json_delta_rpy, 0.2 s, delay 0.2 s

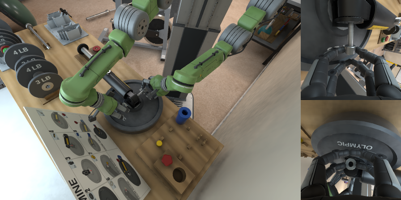R 470 -309 54, -30 44 -84, -57 -79 -21, 0, tips 18 -9 130, 18 4 130, -18 19 131, -18 -20 131. L 334 -212 72, -36 -53 -77, -44 -63 64, 19, tips 19 15 146, 18 -19 146, -18 -3 146, -18 6 146. Base. Camera 772 -169 653, -54 -3 -84, -16 98 7

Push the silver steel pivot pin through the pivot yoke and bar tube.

{"left": {"position": {"x": 3.1, "y": -2.3, "z": 0.0}, "grip": 0.03}}
